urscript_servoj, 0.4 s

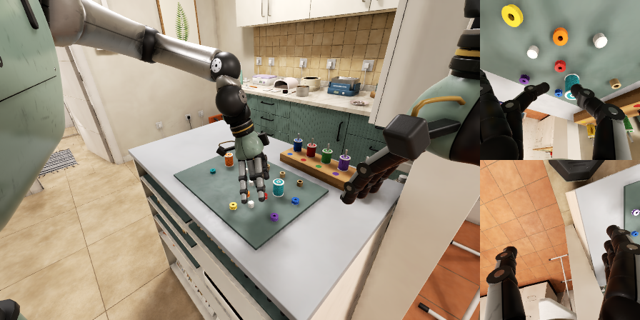R joints 121 40 -119 123 -71 16 80, 446 -190 245, 0 0 -100, 0 100 0, 126, tips 0 -75 145, 23 74 147, 0 74 147, -23 74 147. L joints 70 56 -92 118 -58 -23 9, 476 175 74, 24 -25 -94, 71 71 0, 31, tips 0 25 145, 23 -102 130, 0 -23 146, -23 -100 131. Torso joints 865. Base. Camera 211 -253 422, 36 79 -49, 90 -44 -5
servoj([2.1203, 0.6963, -2.0752, 2.1483, -1.2333, 0.2729, 1.3931]) # right
rq_move(0) # right
set_thumb([0.000, -0.075, 0.145]) # right
set_index([0.023, 0.074, 0.147]) # right
set_middle([0.000, 0.074, 0.147]) # right
set_ring([-0.023, 0.074, 0.147]) # right
servoj([1.2219, 0.9696, -1.6006, 2.0670, -1.0044, -0.4002, 0.1526]) # left
rq_move(192) # left
set_thumb([0.000, 0.025, 0.145]) # left
set_index([0.023, -0.102, 0.130]) # left
set_middle([0.000, -0.023, 0.146]) # left
set_ring([-0.023, -0.100, 0.131]) # left
set_torso([0.865])
set_base([0.000, 0.000, 0.0000])

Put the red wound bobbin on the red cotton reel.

servoj([2.1207, 0.6969, -2.0751, 2.1501, -1.2334, 0.2725, 1.3942]) # right
servoj([1.1546, 0.9587, -1.6226, 2.0226, -0.9198, -0.4417, 0.0767]) # left
rq_move(193) # left
set_index([0.023, -0.103, 0.129]) # left
set_middle([0.000, -0.023, 0.147]) # left
set_ring([-0.023, -0.102, 0.129]) # left
set_base([0.000, 0.000, -0.0002])
